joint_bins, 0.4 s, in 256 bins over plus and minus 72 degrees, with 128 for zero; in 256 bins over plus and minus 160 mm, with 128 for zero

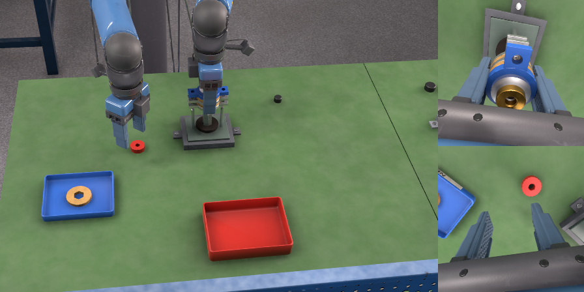R joints 21 2 93 0 -95 -45, 427 -349 87, 0 0 -100, -40 92 0, 54. L joints -45 29 60 0 -88 -74, 449 -155 109, 0 0 -100, 87 -49 0, 54. Torso joints 816. Base. Camera 1344 -830 1059, -56 45 -70, 60 80 4

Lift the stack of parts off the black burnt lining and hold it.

132 136 128 128 120 68 146 128 127 139 128 118 128 119 128 128 128 128
